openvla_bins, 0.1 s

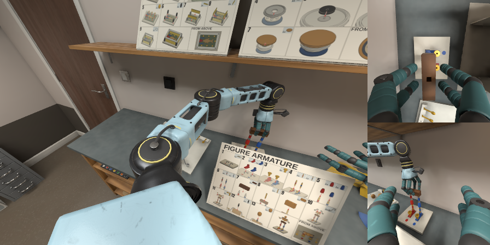R 512 93 387, -10 -55 83, 100 -6 8, 112, tips 19 -66 131, 19 66 131, -19 66 131, -19 -66 131. L 399 42 644, 13 80 58, -35 59 -73, 39, tips 18 27 131, 19 -28 131, -19 -27 131, -19 26 131. Base. Head 72 38. Camera 652, 0 -78 -62

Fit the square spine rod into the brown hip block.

128 128 128 128 128 128 255 128 128 128 128 128 128 128 128 128 128 128 128 128 128 128 128 128 128 96 128 128 128 128 128 128 128 128 128 128 128 128 128 128 128 128 128
